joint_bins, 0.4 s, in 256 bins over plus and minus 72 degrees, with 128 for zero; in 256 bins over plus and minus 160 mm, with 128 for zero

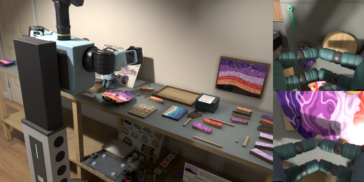R joints 86 0 -105 75 -94 76 76, 458 62 46, 6 -4 -100, -100 -1 -6, 1, tips 19 -9 110, 19 8 108, -19 6 107, -19 -6 107. L joints 105 65 -111 124 -89 81 58, 395 236 127, 0 0 -100, 100 0 0, 0, tips 19 7 108, 19 -6 108, -19 -6 108, -19 7 108. Torso joints 724. Base. Camera -676 -919 649, 77 52 -38, 57 -82 4

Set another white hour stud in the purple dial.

127 128 128 127 128 127 128 0 128 129 127 128 129 129 128 128 128 128 128 128 128 128 128 128 128 128 128 0 128 128 128 128 128 128 128 128 128 128 128 128 128 128 128 128
